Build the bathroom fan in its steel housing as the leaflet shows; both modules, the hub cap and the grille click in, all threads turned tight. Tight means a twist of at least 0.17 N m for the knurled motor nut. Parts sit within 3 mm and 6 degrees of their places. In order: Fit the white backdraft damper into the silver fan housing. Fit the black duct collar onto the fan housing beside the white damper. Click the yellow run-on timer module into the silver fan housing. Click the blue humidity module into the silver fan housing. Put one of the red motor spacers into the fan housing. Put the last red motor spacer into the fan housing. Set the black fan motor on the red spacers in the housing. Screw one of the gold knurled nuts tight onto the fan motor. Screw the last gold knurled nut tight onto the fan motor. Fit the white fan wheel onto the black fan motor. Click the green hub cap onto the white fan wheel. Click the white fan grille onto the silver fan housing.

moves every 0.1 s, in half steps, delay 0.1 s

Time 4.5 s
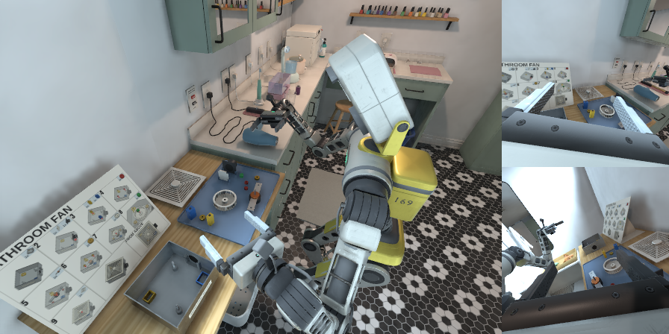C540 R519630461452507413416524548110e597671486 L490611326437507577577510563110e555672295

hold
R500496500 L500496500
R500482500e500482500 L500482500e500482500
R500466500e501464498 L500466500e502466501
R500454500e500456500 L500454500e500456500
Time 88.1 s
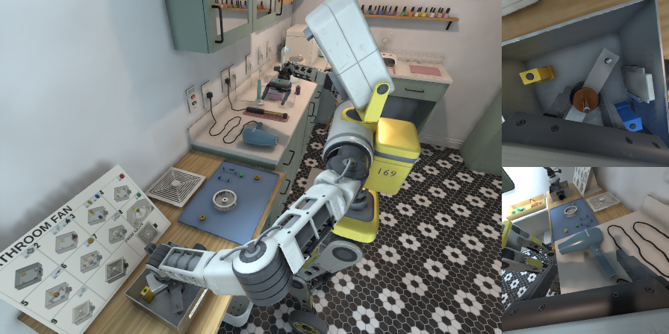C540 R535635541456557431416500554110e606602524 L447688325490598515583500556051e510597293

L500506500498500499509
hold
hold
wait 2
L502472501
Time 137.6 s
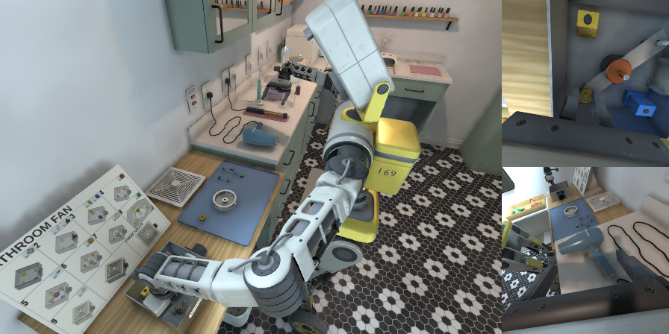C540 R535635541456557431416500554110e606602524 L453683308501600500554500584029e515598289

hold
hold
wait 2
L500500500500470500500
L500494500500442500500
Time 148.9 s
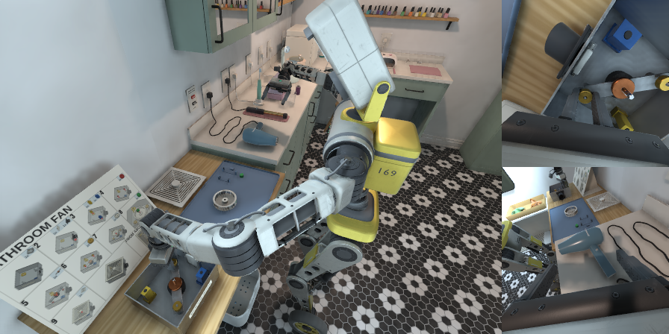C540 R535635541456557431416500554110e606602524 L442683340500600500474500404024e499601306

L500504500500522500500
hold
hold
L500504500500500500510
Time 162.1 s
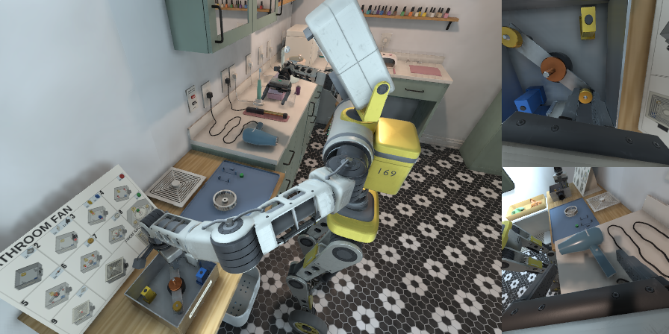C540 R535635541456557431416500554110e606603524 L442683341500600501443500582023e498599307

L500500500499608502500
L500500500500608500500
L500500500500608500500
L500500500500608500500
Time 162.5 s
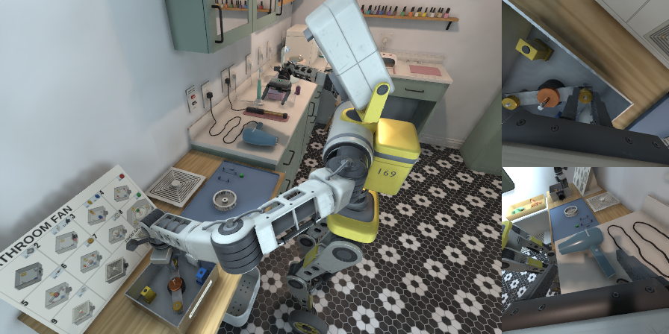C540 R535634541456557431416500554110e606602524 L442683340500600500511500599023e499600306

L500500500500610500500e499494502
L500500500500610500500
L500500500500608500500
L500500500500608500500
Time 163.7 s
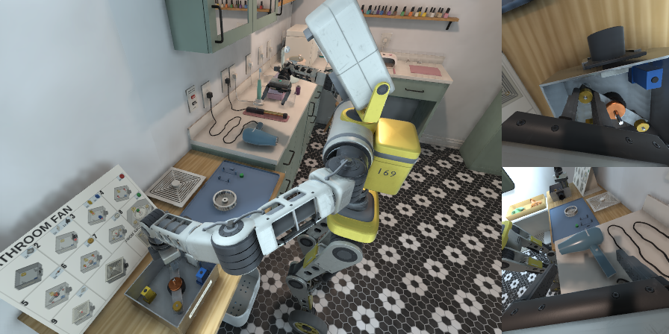C540 R535635541456557431416500554110e606602524 L442683340500600500543500410023e499601306

L500500500500610500500
L500500500500602500500
L500500500500562500500
L500500500500522500500
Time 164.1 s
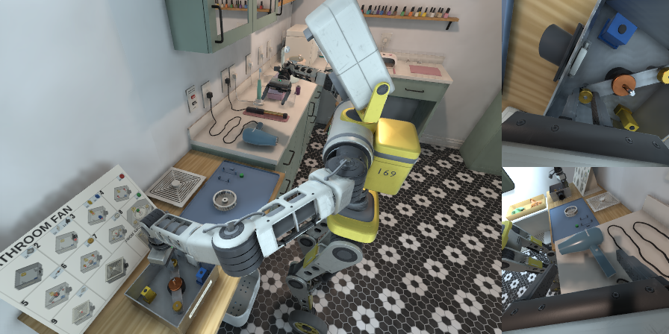C540 R535634541456557431416500554110e606602524 L442683340500600500469500405023e499601306

hold
hold
L500500500500496500510
L500500500500484500509
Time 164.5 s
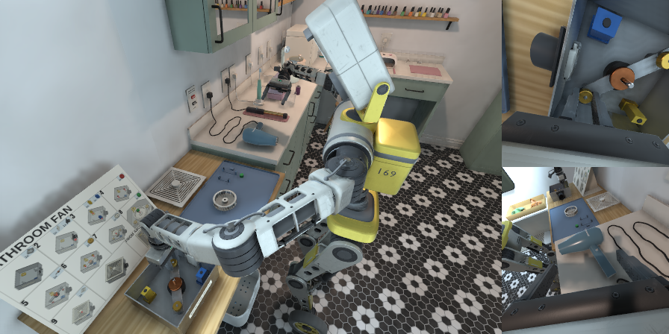C540 R535635541456557431416500554110e606602524 L442683340500600500465500406023e499601306

L500500500500448500500e497494503
L500500500500412500500
L500500500500396500500
L503500499500392500500
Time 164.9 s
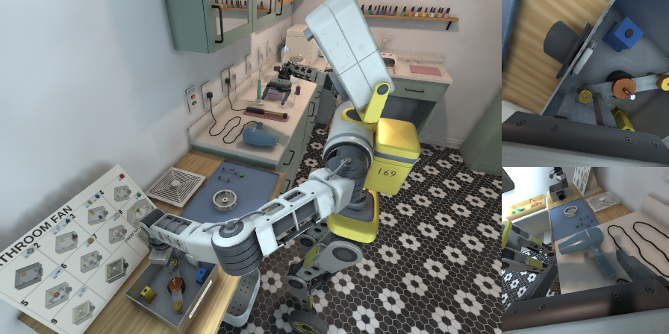C540 R535635541456557431416500554110e606602524 L441683341500600500512500401032e499601306

L500500500500392500500
L500500500500392500500
L500500500500392500500e497494503
L500500500500392500500
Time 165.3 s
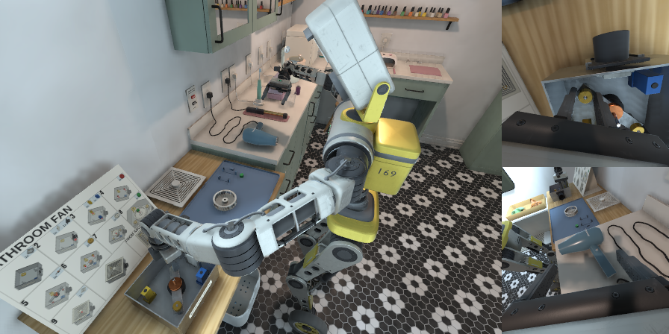C540 R535635541456557431416500554110e606602524 L442684340500600500581500441032e499600306

L499500502502394501500
L500500500502394501500
L501500498501392498500
L500500500501392498500
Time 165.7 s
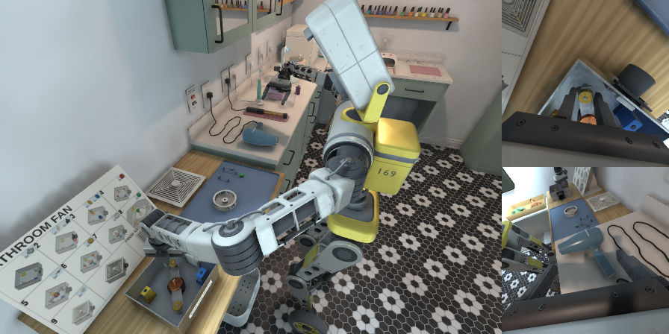C540 R535635541456557431416500554110e606602524 L442683340500600501598500519032e499600306

L499500502500392500500e497494503
L500500500498392499500
L500498500500392500500
L500500500500392500500
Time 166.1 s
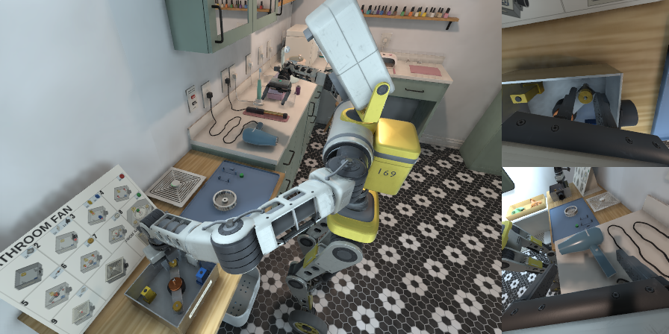C540 R535635541456557431416500554110e606602524 L442683340500600500553500585032e499600306

L500500500500392500500
L500500500500392500500e497494503
L501500498500392500500
L500498500500394500500
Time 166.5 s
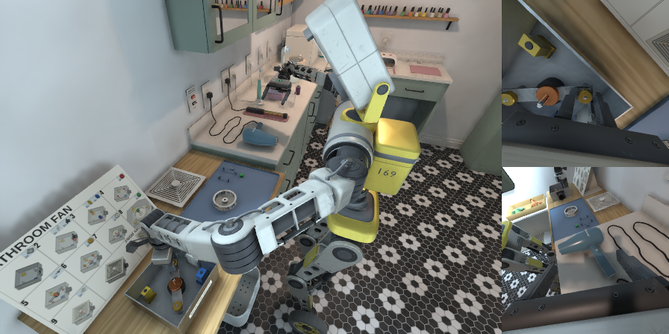C540 R535634541456557431416500554110e606602524 L442683340500600500474500596032e498599307

L500500500501394498500
L500500500501392498500
L500500500500392500500
L500500500500392500500e497492503
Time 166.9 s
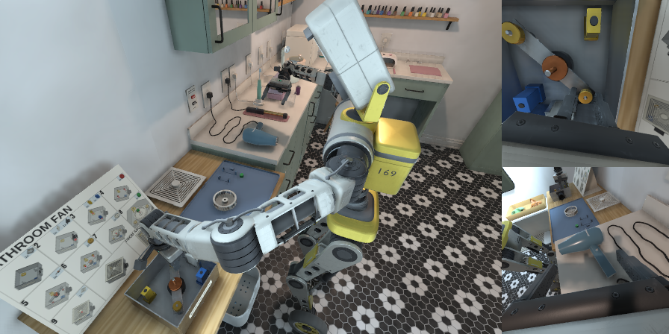C540 R535635541456557431416500554110e606602524 L442683340500600501417500556032e498599307

L500500500500392500500
L500498500500392500500
L500500500501392498500
L500500500501400498500
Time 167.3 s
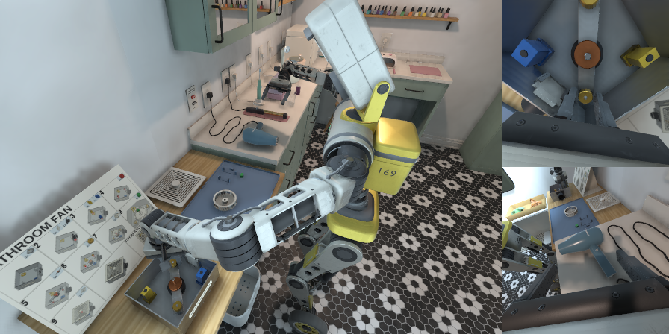C540 R535635541456557431416500554110e606602524 L442683340500600500403500477032e498598307

L500500500500438500500
L500500500500478500500
hold
L500500500500502500493
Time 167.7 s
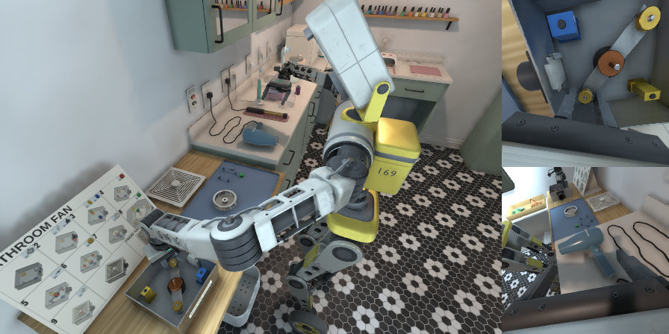C540 R535635541456557431416500554110e606602524 L442683340500600501425500434032e498598307

hold
L500500500500500500493
hold
hold
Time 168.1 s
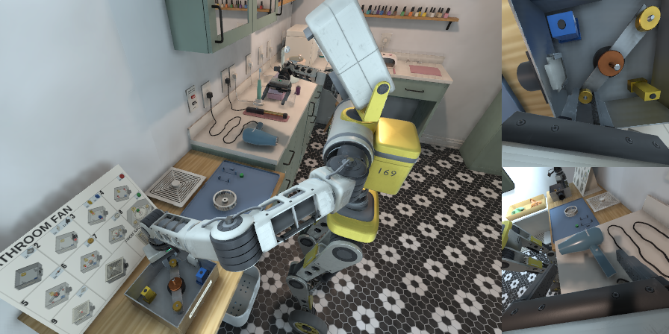C540 R535635541456557431416500554110e606602524 L442683340500600501425500434024e498598307

hold
L500500500500546500493
L500500500500592500504
L500500500500608500500e497498503
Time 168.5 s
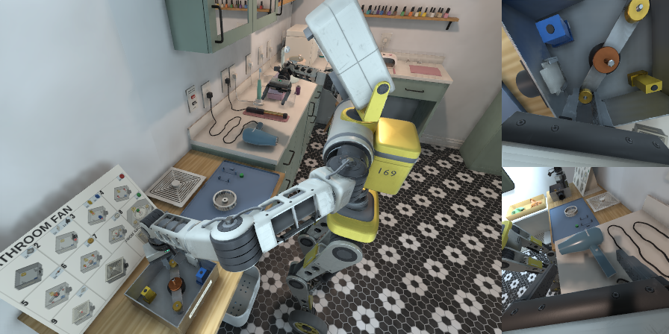C540 R535635541456557431416500554110e606602524 L442683340500600501407500463023e498598307

L500500500500608500500
L500500500499608502500
L500500500499608502500
L500500500500608500500
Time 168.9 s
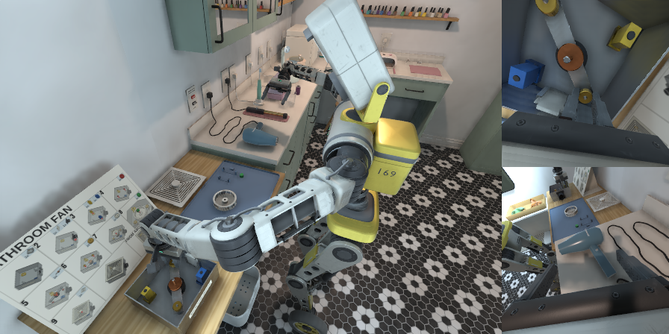C540 R535635541456557431416500554110e606602524 L442683340500600500406500534023e498598307

L500500500500608500500
L500500500500610500500
L500500500500610500500e503496499
L500500500500608500500
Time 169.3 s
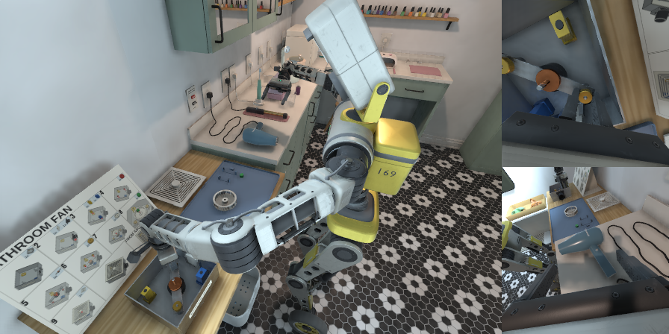C540 R535634541456557431416500554110e606602524 L442683340500600500462500592023e498600307

L500500500502608501500
L500500500502608501500
L500500500500608500500
L500500500499610502500
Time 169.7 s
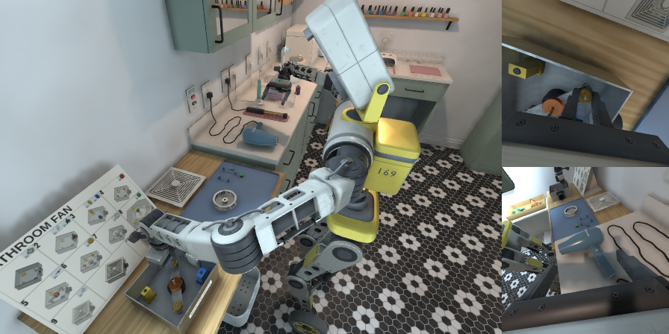C540 R535635541456557431416500554110e606602524 L442683340500600500551500586023e498600307

L500500500501610503500e501494498
L500500500500608500500
L500500500500608500500
L500500500500608500500
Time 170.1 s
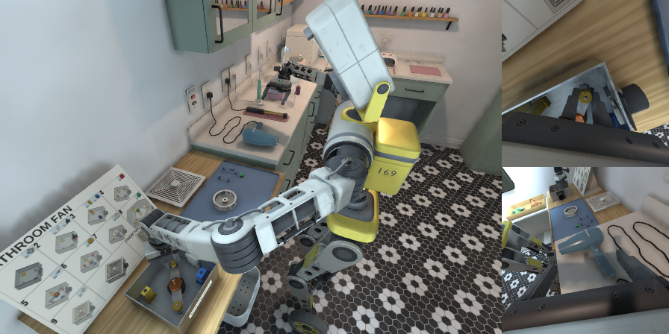C540 R535635541456557431416500554110e606602524 L442683340500600500598500521023e499600306

L500500500500608500500
L500500500500610500500
L500500500500610500500
L500500500500608500500
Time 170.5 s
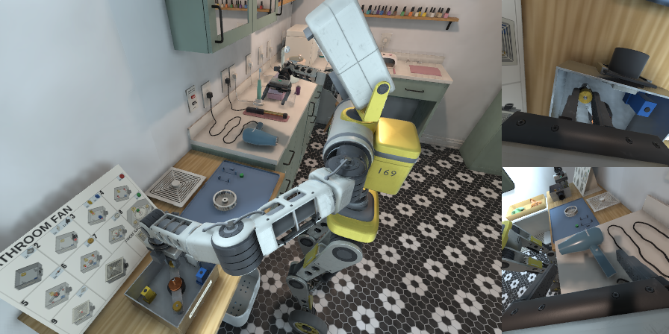C540 R535635541456557431416500554110e606602524 L442683340500600500581500442023e499601306

L500500500500608500500e503496499
L500500500499608502500
L500500500502608501500
L500500500502610501500
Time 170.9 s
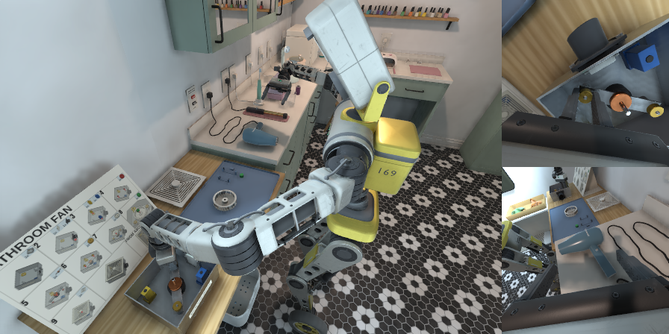C540 R535635541456557431416500554110e606602524 L442683340500600500513500401023e499601306

L500500500500602500500
L500500500500562500500
L500500500500522500500
hold
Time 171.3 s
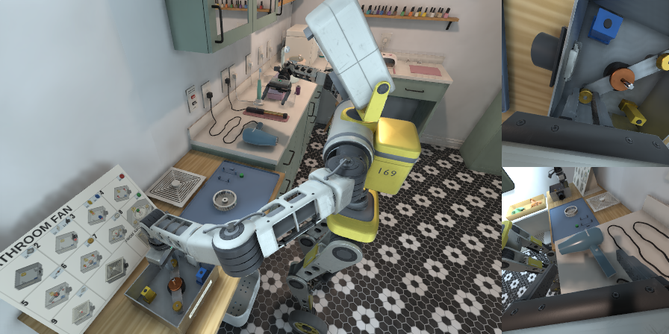C540 R535635541456557431416500554110e606602524 L442683340500600500465500406023e499601306

hold
L500500500500496500510
L500500500500484500509
L500500500500448500500e500494500
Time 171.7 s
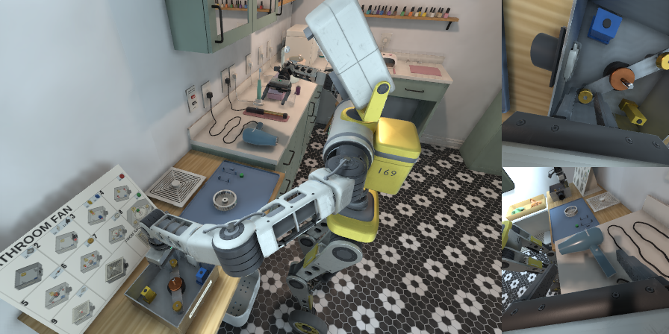C540 R535635541456557431416500554110e606602524 L442683340500600500469500405033e499602306

L500500500500412500500
L499500502500396500500
L500500500500392500500
L500500500500390500500
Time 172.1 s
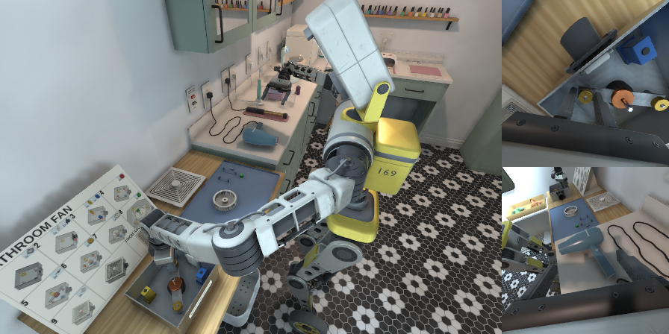C540 R535635541456557431416500554110e606602524 L442684341500600500531500405032e499601306

L500500500500390500500e497490503
L500500500500392500500
L500498500500392500500
L501500498501392498500
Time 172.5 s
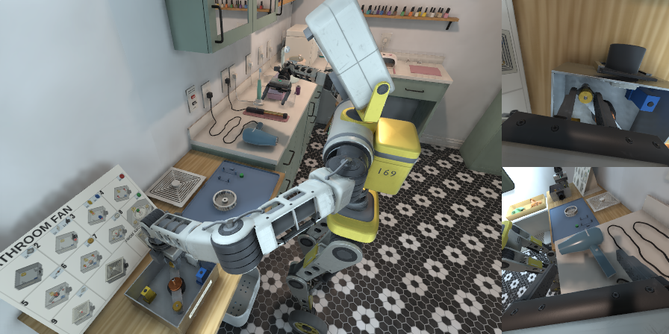C540 R535635541456557431416500554110e606602524 L442683341500600500591500459032e499600306

L500500500501392498500
L500500500500392500500
L500500500500392500500
L500500500500392500500
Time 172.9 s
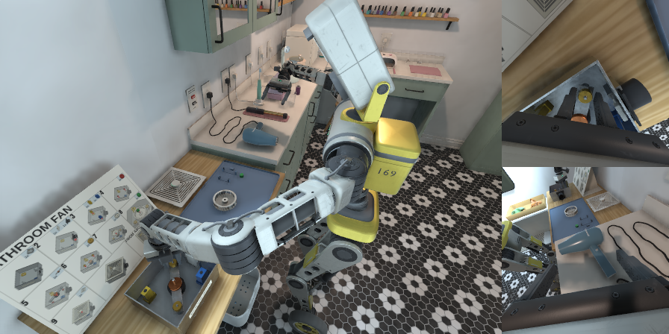C540 R535635541456557431416500554110e606602524 L442683340500600501587500548032e499600306

L500500500500390500500e500494500
L500500500500390500500
L499498502500392500500
L500500500500392500500
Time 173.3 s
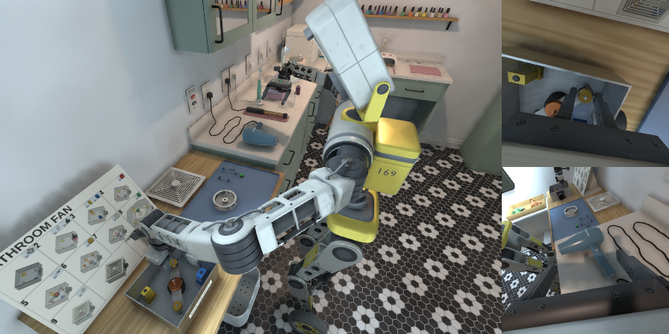C540 R535635541456557431416500554110e606602524 L442683340500600501523499597032e499600306

L500500500501392498500
L500500500501392498500e499494502
L500500500498392499500
L500500500498392499500
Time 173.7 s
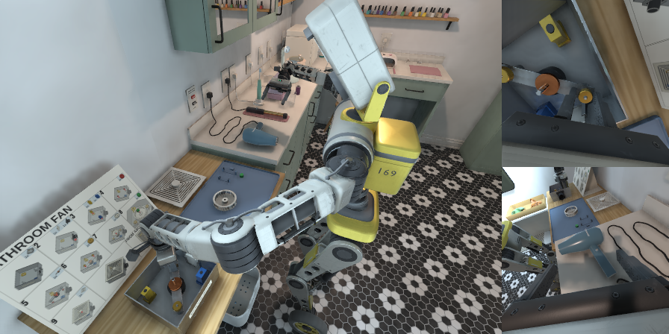C540 R535634541456557431416500554110e606602524 L442683340500600500444500583032e498599307

L500500500500400500500
L500500500500438500500
L500500500500478500500
L500500500
